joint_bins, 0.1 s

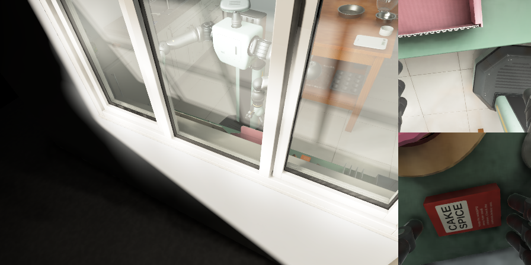R joints 90 27 -127 67 -45 6 44, 680 -251 22, 21 4 -98, -3 100 4, 93, tips 0 -57 145, 23 54 146, 0 54 146, -23 54 146. L joints 118 82 -132 137 -77 -8 -127, 320 364 126, 0 0 -100, 0 -100 0, 126, tips 0 76 145, 23 -74 147, 0 -74 147, -23 -74 147. Torso joints 682. Base. Camera 1383 1027 1365, -45 -53 -72, -68 73 -11

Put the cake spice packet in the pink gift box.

128 128 128 128 128 128 128 149 128 131 128 128 125 128 128 125 128 128 125 128 128 128 128 128 128 128 128 255 128 128 128 128 128 128 128 128 128 128 128 128 128 128 128 128
